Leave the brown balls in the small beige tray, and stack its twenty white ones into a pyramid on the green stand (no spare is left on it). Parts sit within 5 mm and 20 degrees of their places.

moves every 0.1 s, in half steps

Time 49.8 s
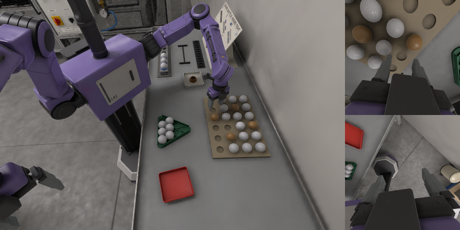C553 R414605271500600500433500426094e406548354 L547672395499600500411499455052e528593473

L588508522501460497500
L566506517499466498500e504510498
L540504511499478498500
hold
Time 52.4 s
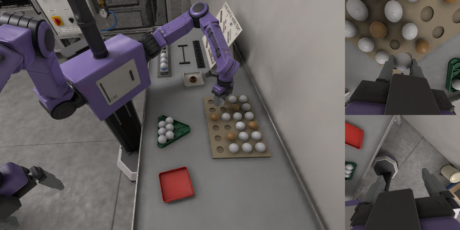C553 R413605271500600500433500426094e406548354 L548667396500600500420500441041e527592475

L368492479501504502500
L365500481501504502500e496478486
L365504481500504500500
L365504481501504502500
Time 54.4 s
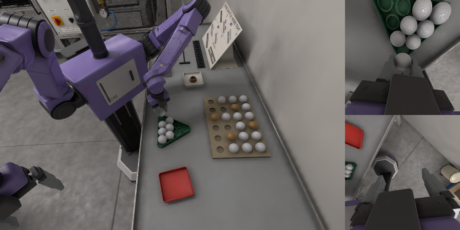C553 R413605270500600500433500426094e406548354 L473669385500600500415500448041e519571440

L499552498
L499564498
L499556498500502500500
L500540500e505520472
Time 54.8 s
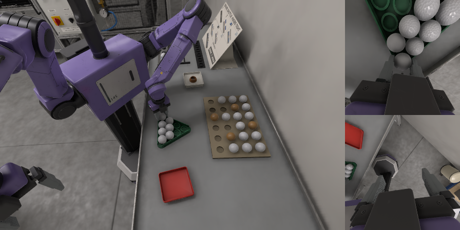C553 R414605270500600500433500426094e406548354 L473679384500600500415500448041e519573434

L498526501
hold
L500506500500500500511
hold
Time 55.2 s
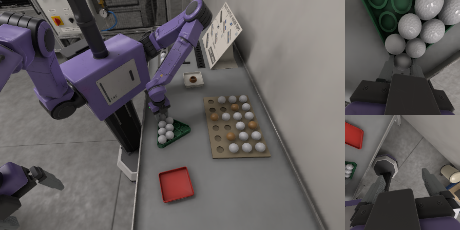C553 R413605271500600500433500426094e406548354 L473681384500600500414500448052e520575431

hold
hold
L500496500
L500480500
L503458501500502500500
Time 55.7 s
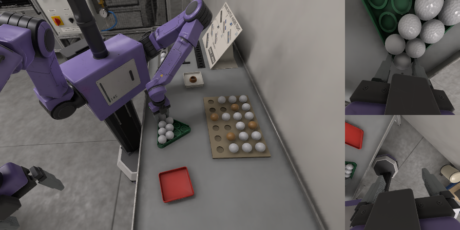C553 R413605270500600500433500426094e406548354 L473680384500600500414500448052e520575432

L513438501500516500500
L529430501500530500500e514498571
L555444500500542500500e528520579
L581464500500546500500
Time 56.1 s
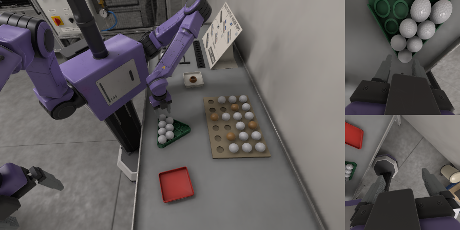C553 R413605270500600500433500426094e406548354 L477670384500600500408500460052e521573442

L600486498500548500500
L608498498502548499500
L608506498502548499500
L608508498502548499500e526556554
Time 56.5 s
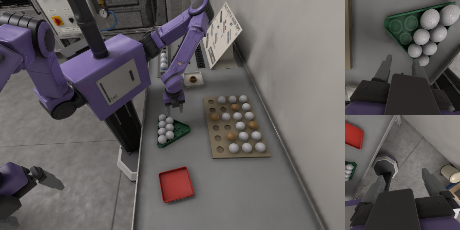C553 R414605270500600500433500426094e406548354 L493668384500600500401499486052e527581454

L608510498502550499500
L611510499499550498500
L611510499499548498500
L609508500499548498500
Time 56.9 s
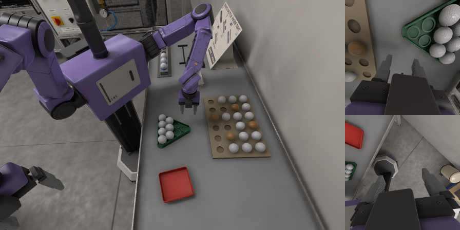C553 R414605270500600500433500426094e406548354 L511670383499600500401499514052e530589461

L609508500501548497500
L608508498501548497500
L608508498502548499500e509534511
L608508498500548500500
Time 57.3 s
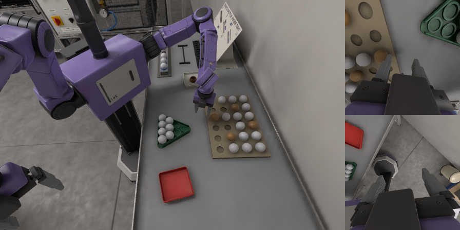C553 R413605270500600500433500426094e406548354 L527671383500600500407500537052e531594464

L608508498500548500500
L608510498499548498500
L604508498499548498500
L597508497499548498500
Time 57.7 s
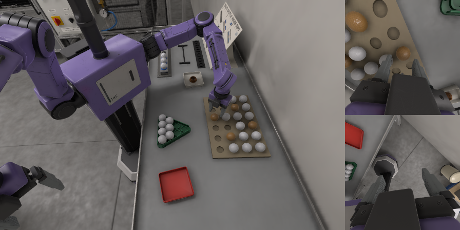C553 R414605271500600500433500426094e406548354 L546673383499600500423499563052e533599463

L580506498499542498500
L561506499499536498500
L537502499
L519500498499512498500
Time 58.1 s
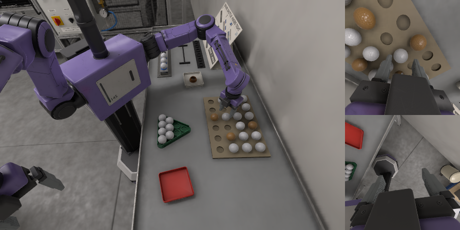C553 R414605270500600500433500426094e406548354 L558674383499600500438499579052e533601461

hold
hold
hold
L500522500
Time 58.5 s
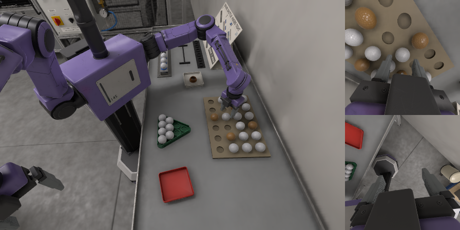C553 R413605270500600500433500426094e406548354 L559673383500600500440500580052e533601461

L501542502
L501552502
L501544502e504520498
L501530502e504518498
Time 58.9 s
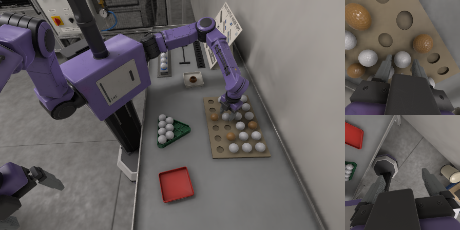C553 R414605270500600500433500426094e406548354 L559681383500600500440500580052e534603460

L501520502
L500510500
L500506500500500500460
L500500500500500500460
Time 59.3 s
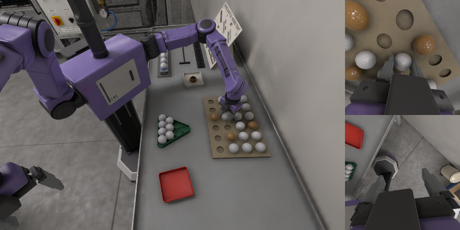C553 R413605271500600500433500426094e406548354 L559683383500600500439500580041e534605460

L500498500500500500460
L500498500500500500490
L500492500500500500490
L500470500500500500490
L496444500500502500500
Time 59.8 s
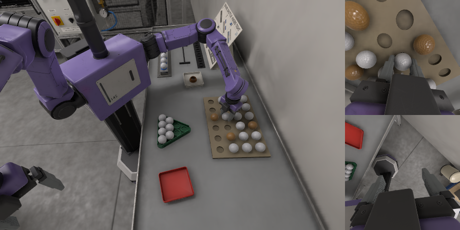C553 R414605270500600500433500426094e406548354 L559682383500600500439500580041e534604460

L477422497500510500500
L451414493500520500500
L416432489500528500500e492474512
L389456486500532500500e494482507
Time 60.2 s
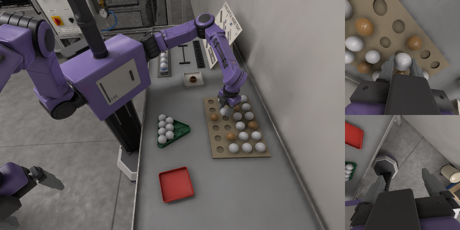C553 R414605271500600500433500426094e406548354 L553669382500600500447501584041e533599462

L370482483501534502500e497488499
L363496482501534502500e499488492
L360502481501534502500e500488480
L360504481501534502500e501486471
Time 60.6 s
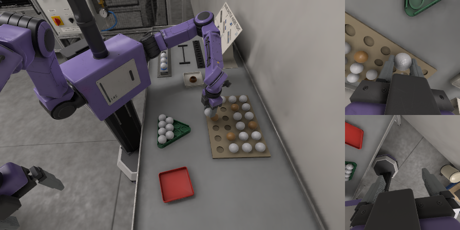C553 R413605270500600500433500426094e406548354 L534667379500600500461500592041e532597462

L359506481501534502500e501486458
L359508481501534502500e501482452
L363510482500534500500e499482444
L373508484500534500500e496484436
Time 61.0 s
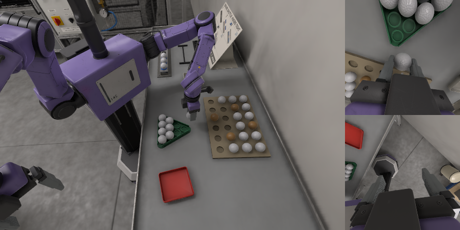C553 R413605270500600500433500426094e406548354 L509668376500600500482500598041e532594454

L395508485500530500500e497488443
L419506490499524503500
L451504493499516503500
L475502498
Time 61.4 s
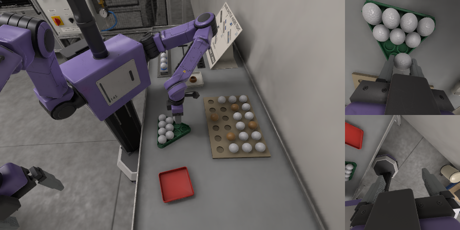C553 R413605270500600500433500426094e406548354 L495669374501600500496500600041e532593446

hold
hold
hold
L502526499
